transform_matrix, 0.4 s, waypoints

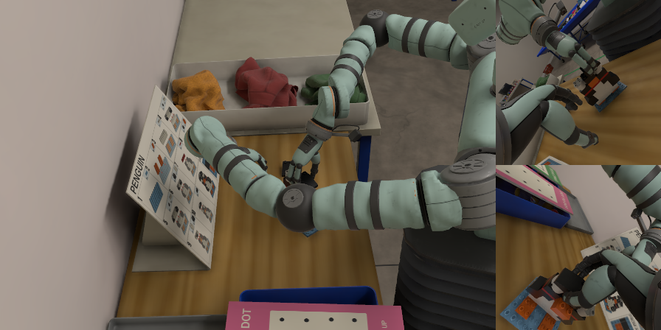R 426 23 148, 0 0 -100, 54 84 0, 30, tips 12 16 104, 20 58 105, 5 58 105. L 547 74 157, 0 0 -100, 53 85 0, 54, tips 12 -6 105, 20 -73 105, 6 -73 106. Base. Camera 118 1013 1083, 32 -69 -65, -93 -36 -7
right matrix: -0.841 0.541 0.003 0.426 0.541 0.841 -0.001 0.023 -0.003 0.001 -1.000 0.148; gripper: 0.030; thumb: 0.012 0.016 0.104; index: 0.020 0.058 0.105; middle: 0.005 0.058 0.105
left matrix: -0.850 0.526 -0.002 0.547 0.526 0.850 0.002 0.074 0.003 0.001 -1.000 0.157; gripper: 0.054; thumb: 0.012 -0.006 0.105; index: 0.020 -0.073 0.105; middle: 0.006 -0.073 0.106
base: 0.000 0.000 0.000

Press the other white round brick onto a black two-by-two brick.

right matrix: -0.841 0.541 0.003 0.424 0.541 0.841 0.000 0.022 -0.003 0.002 -1.000 0.166; gripper: 0.045; thumb: 0.013 0.010 0.104; index: 0.020 0.068 0.105; middle: 0.005 0.068 0.105
left matrix: -0.850 0.527 -0.003 0.547 0.527 0.850 0.003 0.073 0.004 0.001 -1.000 0.179; gripper: 0.055; thumb: 0.012 -0.005 0.105; index: 0.020 -0.073 0.106
base: 0.000 0.000 -0.001
